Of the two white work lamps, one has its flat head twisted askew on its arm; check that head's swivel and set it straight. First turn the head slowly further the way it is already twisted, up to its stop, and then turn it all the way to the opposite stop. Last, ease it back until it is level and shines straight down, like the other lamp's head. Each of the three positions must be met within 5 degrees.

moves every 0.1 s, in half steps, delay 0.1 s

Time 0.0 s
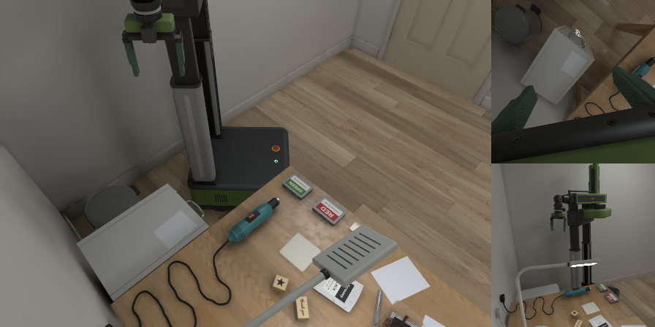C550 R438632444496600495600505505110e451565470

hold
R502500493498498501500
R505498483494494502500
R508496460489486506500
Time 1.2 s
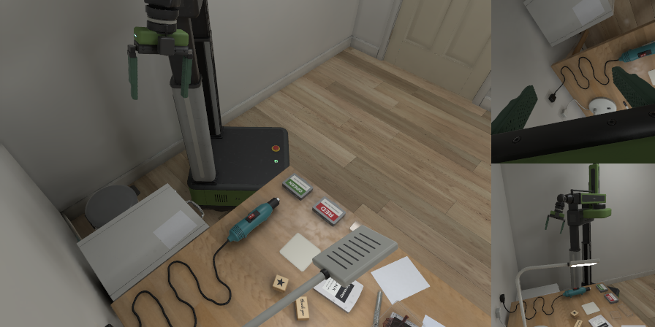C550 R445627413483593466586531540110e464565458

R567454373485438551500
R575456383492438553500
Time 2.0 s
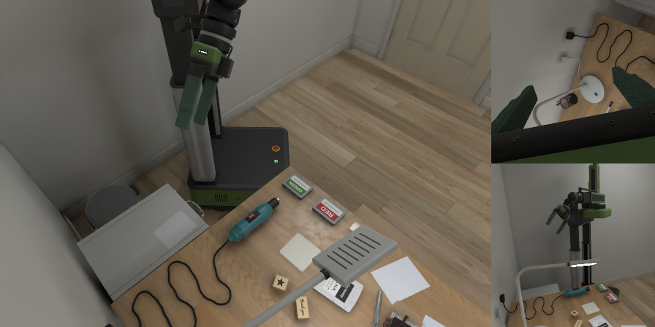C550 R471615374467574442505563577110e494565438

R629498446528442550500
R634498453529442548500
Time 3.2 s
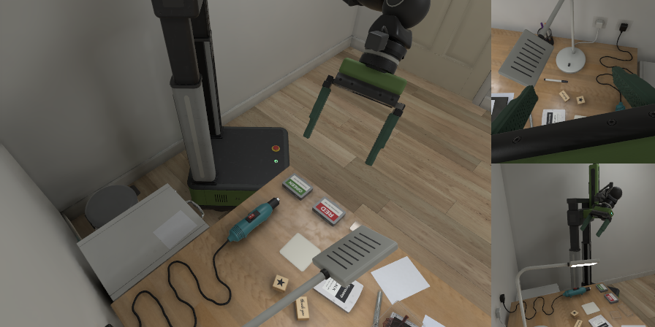C550 R542614355460573445411482541110e560565416

R654500506531450542500
R634500510528456534500
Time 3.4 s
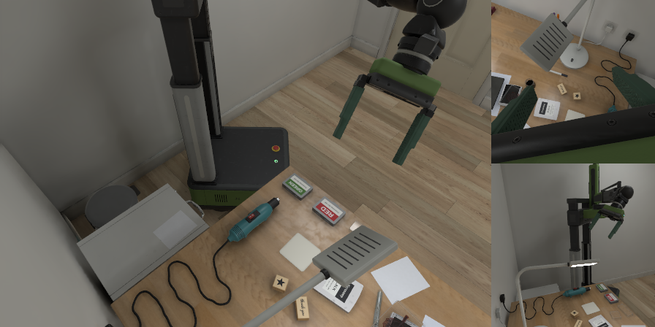C550 R556614355459573445409467524110e572565414

R614500510523464528500
R583500510518472522500
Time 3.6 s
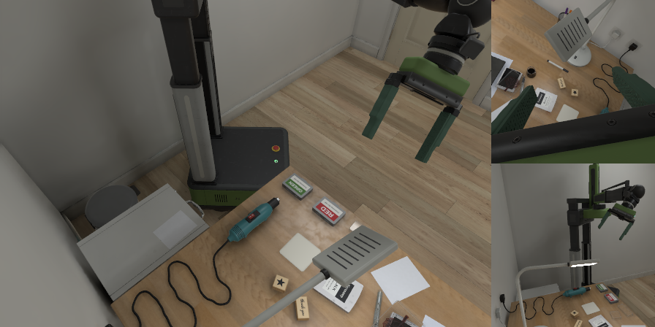C550 R568614356458573446411456509110e584565414

R558500507513482516500
R534500503506490508500
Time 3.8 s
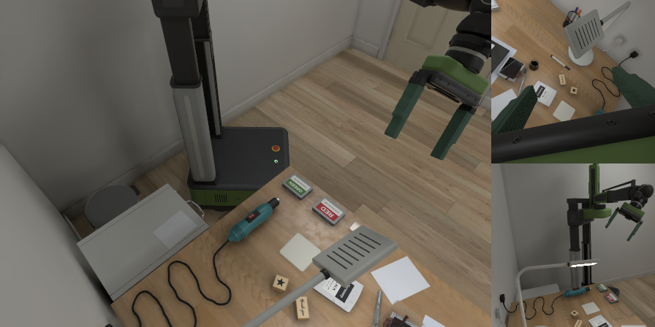C550 R576614357458573446414449498110e591565414

hold
hold
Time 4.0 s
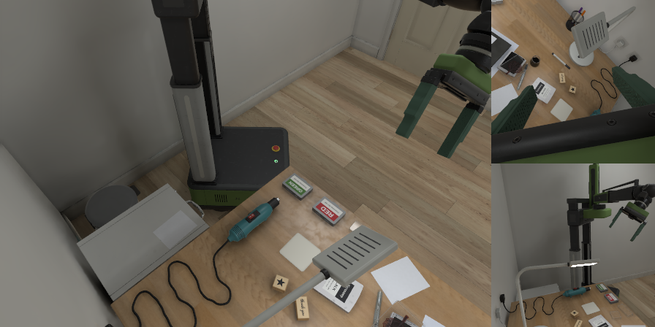C550 R580614357457573447416446494110e595565414

hold
hold
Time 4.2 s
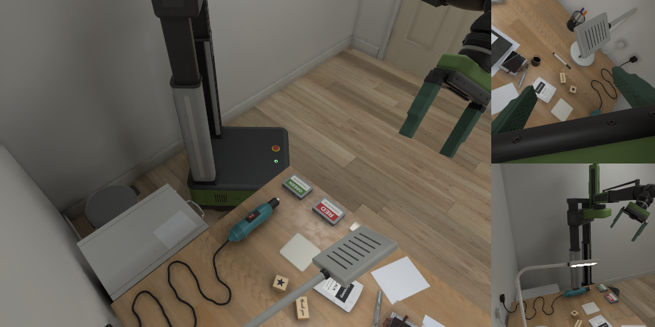C550 R580614357458573446416446493110e595565414

R500502500
R500508500e500508500
R500518500e500518500
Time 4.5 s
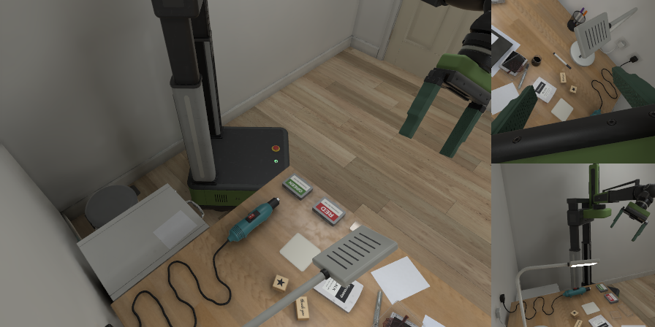C550 R580614357458573446416446493110e595565414

R500530500e500530500
R500540500e500540500
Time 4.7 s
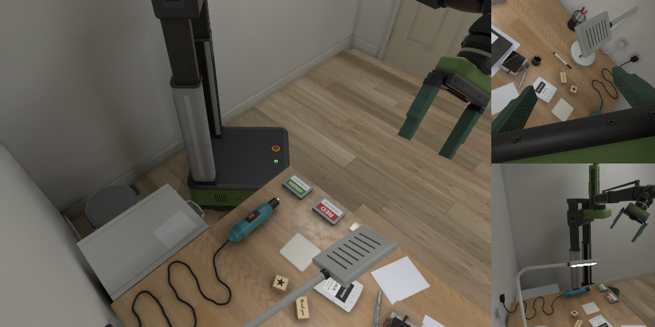C550 R580616357458573446416446493110e595566414

R500548500e500548500
R500558500e497552497
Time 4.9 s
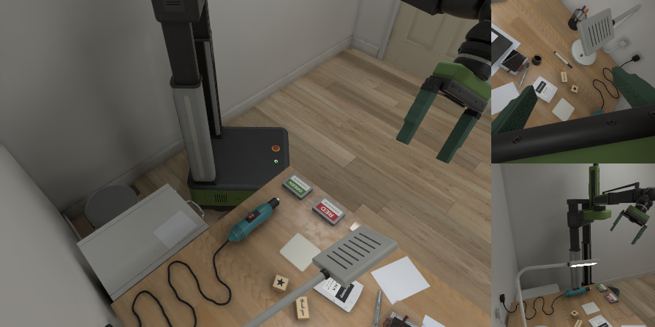C550 R580619357458573446416446493110e595569414

R500568500e496556495
R500570500e495558494
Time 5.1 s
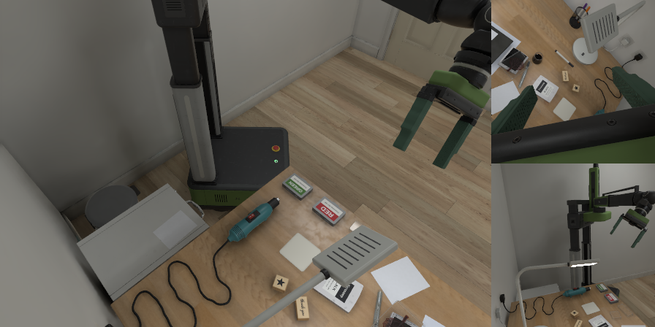C550 R580623357458573446416446493110e595574414

R500568500e496558495
R500568500e497558497
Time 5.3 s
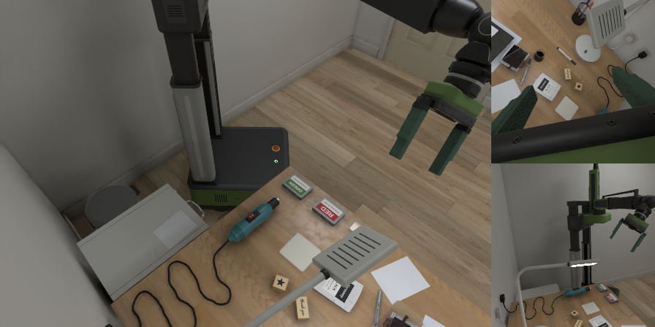C550 R580630357458574447415447492110e595579414

R500564500e499558498
R500566500e499558498
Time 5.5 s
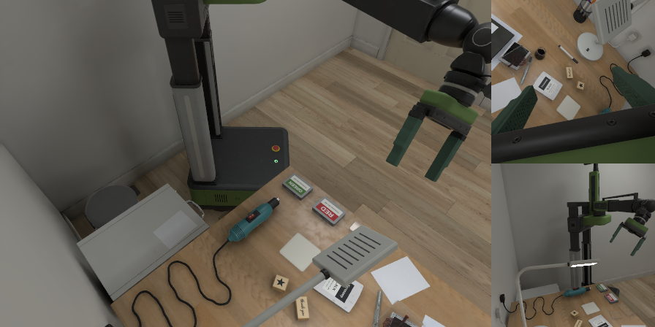C550 R580635357459574447415447492110e595584414

R501566502e499558498
R501566502e499558498
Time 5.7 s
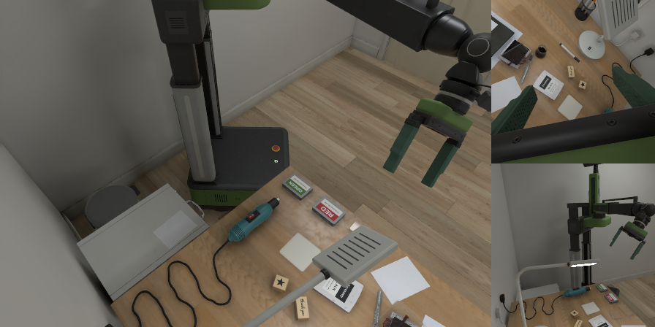C550 R580640357459574447415447492110e595589414

R501566502e499558498
R500566500e499558498
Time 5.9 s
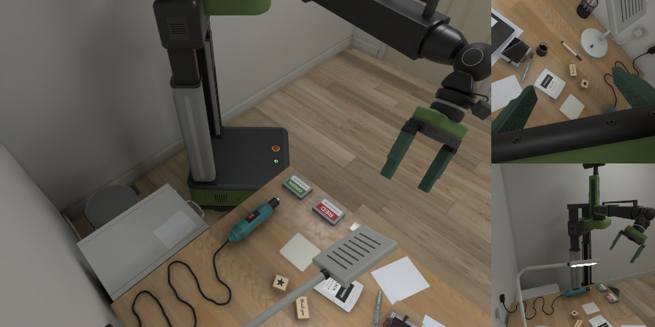C550 R580645357459574448415447492110e595594414

R500566500e499558498
R500566500e499558498
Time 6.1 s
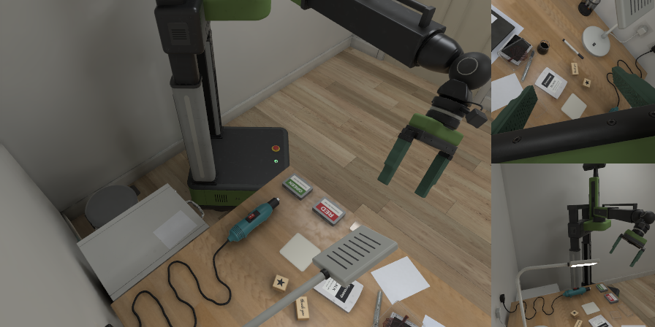C550 R580650357459574448415448492110e595599414

R500566500e499558498
R500566500e499558498
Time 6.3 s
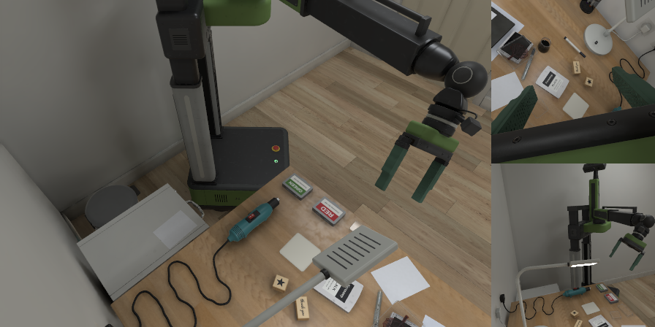C550 R580655357459575448415448492110e595604414

R502564499e500558500
R502564499e502558499
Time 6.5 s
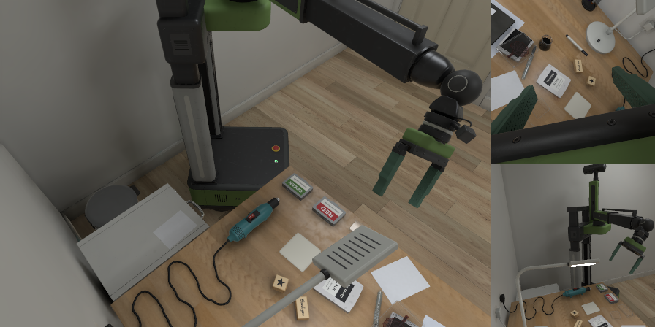C550 R580660357459575448415448492110e595609414

R500566500e500558500
R500566500e499558498
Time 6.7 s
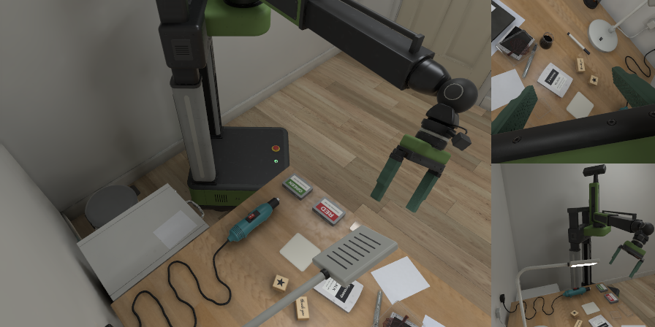C550 R580665357459574447415447492110e595614414

R500566500e499558498
R500564500e500558500
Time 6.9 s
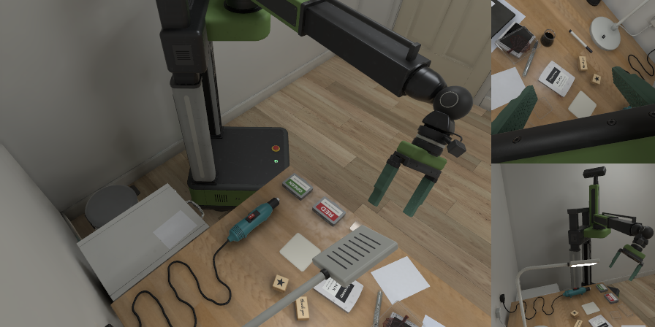C550 R580669357459574448415447492110e595619414

R501564502e500558500
R501564502e500558500
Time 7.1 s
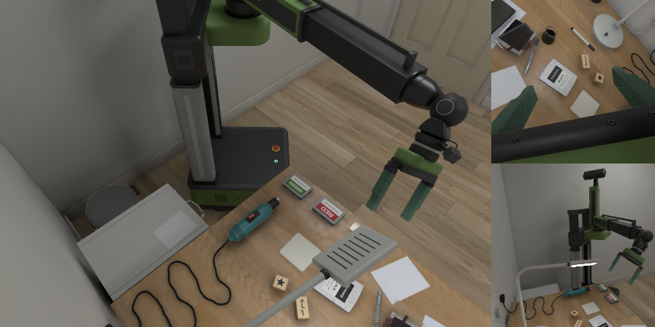C550 R580674357459574448415447492110e595624414

R501564502e500558500
R500562500e500558500
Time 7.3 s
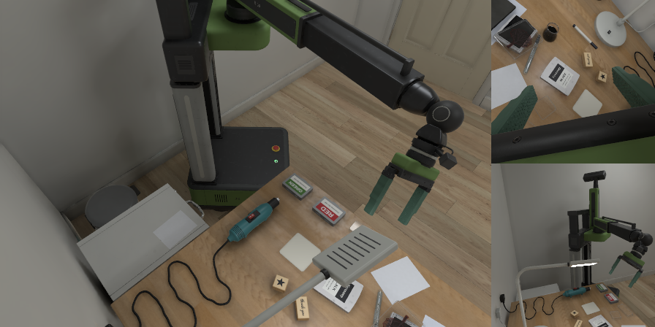C550 R580680357459574447415447492110e595629414

R500554500e503558503
R500544500e503550503
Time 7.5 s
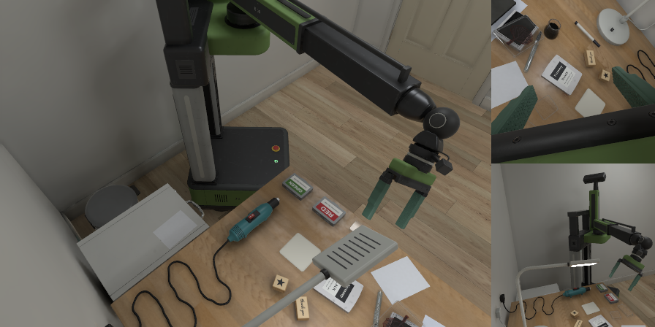C550 R580683357459574447415447492110e595634414

R500532500e503536503
R500520500e500520500
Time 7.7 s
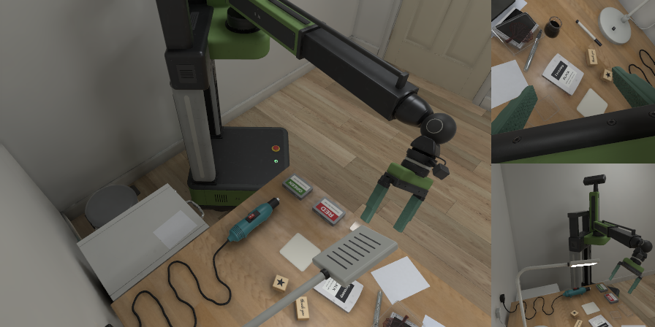C550 R580688357458573446416446493110e595638414

hold
hold
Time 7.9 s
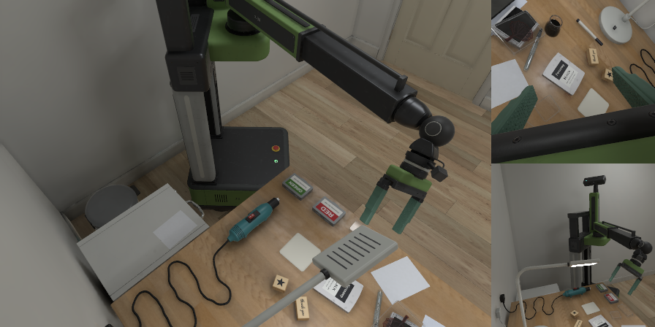C550 R580690357458573446416446493110e595641414

hold
R497492493498498504500
R492480484492496509500
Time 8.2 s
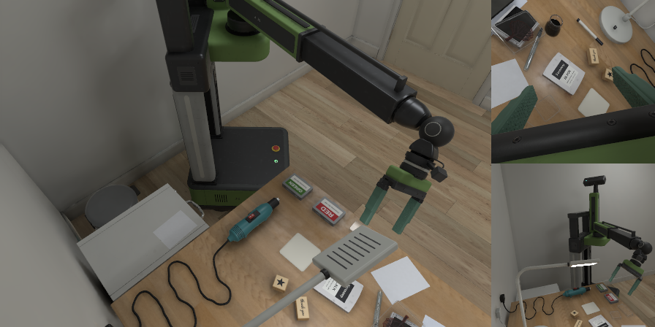C550 R580690357458573446416446493110e595641414

R481460467484494518500
R472438453475492526500
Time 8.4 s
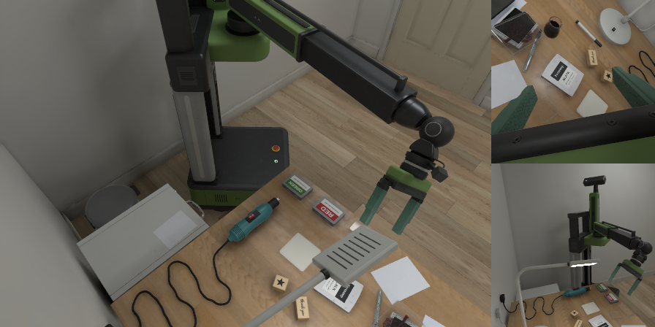C550 R580690357457572446417445493110e595641414

R462414441467492532500
R458394436462490539500
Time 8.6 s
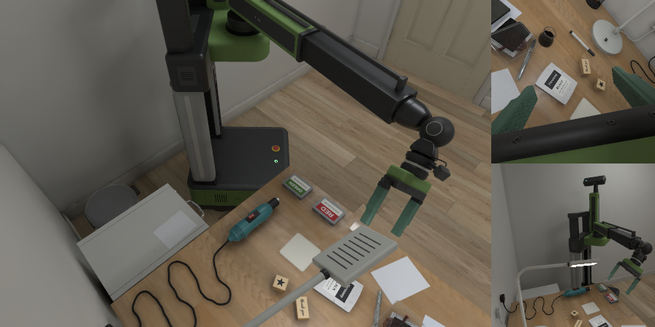C550 R578685353454565440421439495110e595641414

R458380436459490544500
R459370440458492547500
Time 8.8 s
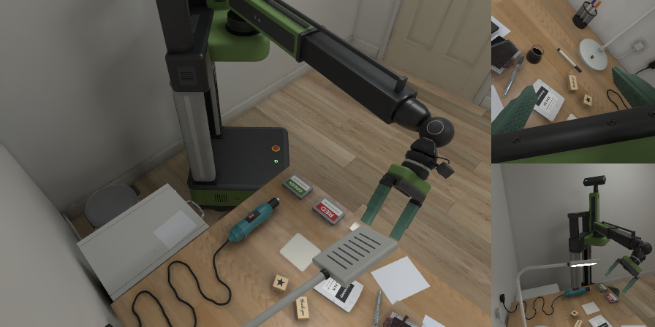C550 R574677348449554433427431500110e595641414

R463366448458494547500
R465366454460496546500
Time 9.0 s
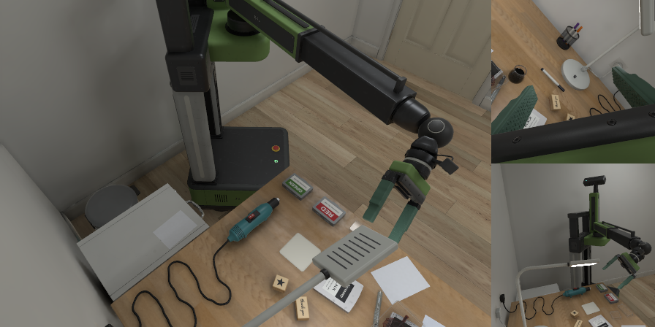C550 R571667343445539426437423506110e594641413

R471376464463498540500
R476394473469500535500
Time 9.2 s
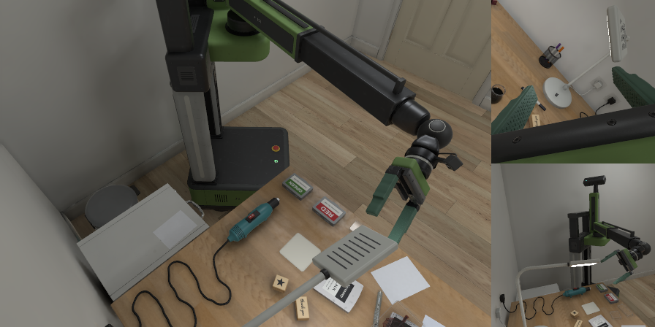C550 R568657338442524422447417514110e593641412

R483420483477500526500
R488446489484500518500
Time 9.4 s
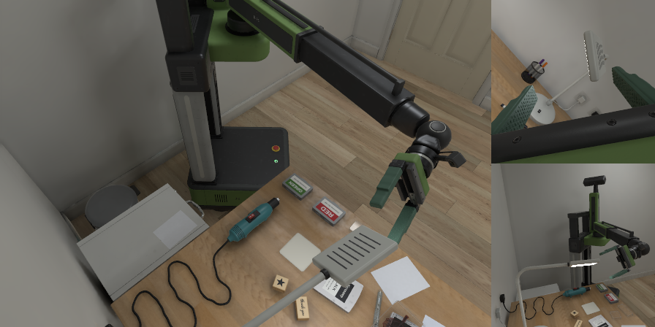C550 R565648336440510420456413522110e592641411

R493468495
hold
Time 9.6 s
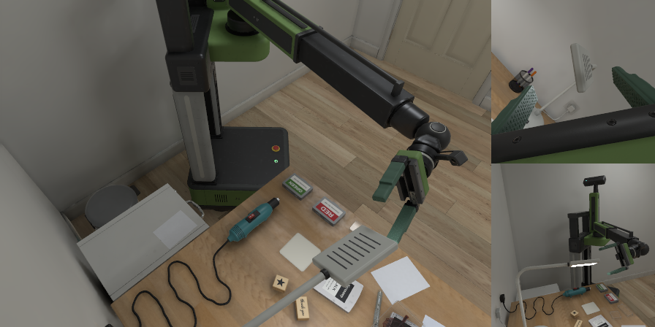C550 R564643335440503420461412526110e592641410

hold
hold
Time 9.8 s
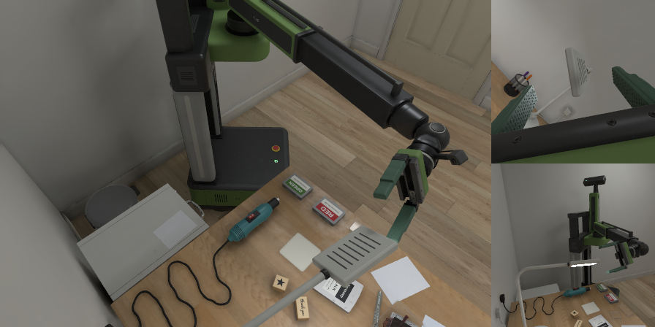C550 R564641335440500420462412528110e591641410

hold
R494500492500500500487
R488500482499500498469
